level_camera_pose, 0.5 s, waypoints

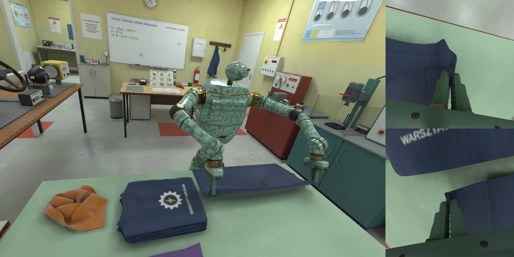R 169 587 609, 9 94 -33, -23 34 91, 4. L 777 587 773, 9 94 -32, 25 -34 -91, 6. Base. Camera 1459, 5 41 91, 99 -13 0
R542647402509594467477534591004 L694647443509594468525466409006 B500500500

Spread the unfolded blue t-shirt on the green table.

R542647402509594467477535591001 L694647443509594468525466409008
